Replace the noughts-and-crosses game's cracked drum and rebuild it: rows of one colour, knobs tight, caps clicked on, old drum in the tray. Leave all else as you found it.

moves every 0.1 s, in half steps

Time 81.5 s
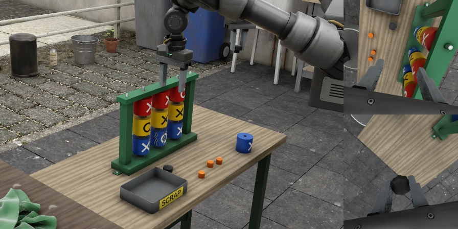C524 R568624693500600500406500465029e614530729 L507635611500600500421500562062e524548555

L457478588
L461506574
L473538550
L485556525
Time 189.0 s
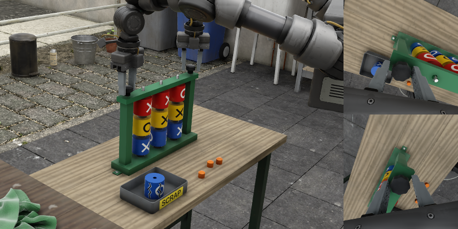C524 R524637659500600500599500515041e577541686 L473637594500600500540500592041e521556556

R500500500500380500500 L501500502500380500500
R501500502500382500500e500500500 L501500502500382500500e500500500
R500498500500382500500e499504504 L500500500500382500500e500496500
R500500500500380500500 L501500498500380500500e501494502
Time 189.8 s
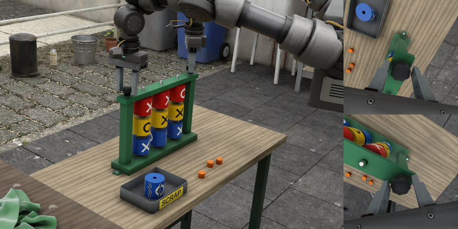C524 R524637659500600500485500599041e577541687 L473637594500600500408500539041e521556556

R502500499500380500500e501502502 L500498500500382500500e500500500
R502500499500382500500 L502500499500380500500e500500500
R502500499500380500500e500500500 L502500499500380500500e500500500
R500498500500382500500e499504502 L500500500500380500500e500498500
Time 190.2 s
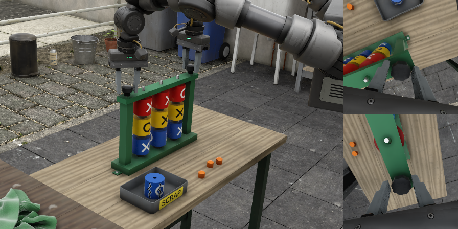C524 R524637659500600500420500560041e577540686 L473637594500600500407500463041e521556556

R500500500500380500500 L500500500500380500500e500500500
R500500500499380498500e499500498 L501500502500382500500e500500500
R500500500500380500500e499500498 L500498500500380500500e500500500
R500498500500382500500e500500500 L500498500500380500500
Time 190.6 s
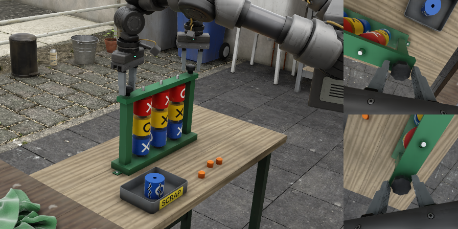C524 R524637659500600500401500485041e577541686 L473637594500600500461500408041e521556556

R500500500500404500500 L500498500500404500500
R502500499500446500500 L502500501500448500500
R500500500500482500500
R500498500 L500500500500498500500
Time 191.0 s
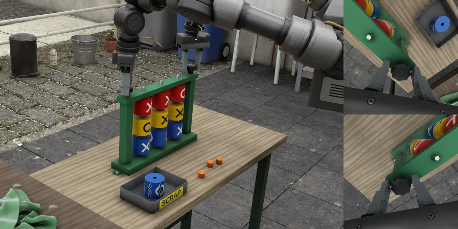C524 R524637659500600500412500453041e577540686 L473637594500600500493500400041e521558556

L500500500
hold
hold
R500500500500500500477 L500500500500500500477
hold
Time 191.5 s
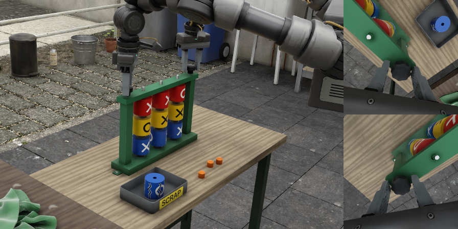C524 R524637659500600500411500453033e577540686 L473637594500600500494500400035e521558556

hold
hold
hold
hold
R502500499500524500500 L500500500500524500500
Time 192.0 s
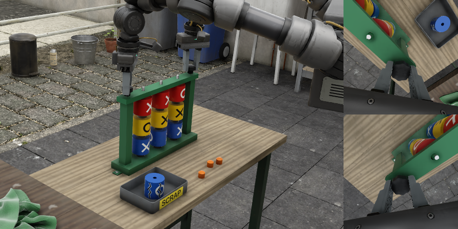C524 R524637659500600500411500454029e577540686 L473637594500600500493500400029e521558556

R502500499500568500500 L500500500500566500500
R502500499500606500500 L500500500500602500500e508478500
R502500499500624500500 L500500500500616500500
R502500499500628500500 L500500500500620500500
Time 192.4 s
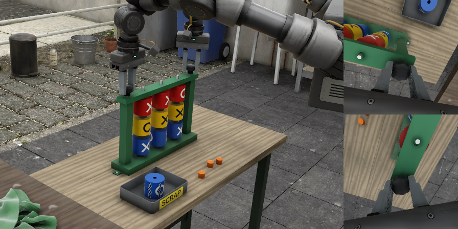C524 R524637659500600500402500519029e576543688 L473637594500600500435500424029e522555557

R502500499500628500500 L500500500500620500500
R502500499500626500500 L500500500500620500500e502494501
R502500499500626500500 L500500500500620500500
R502500499500628500500 L499500498500620500500e499502498
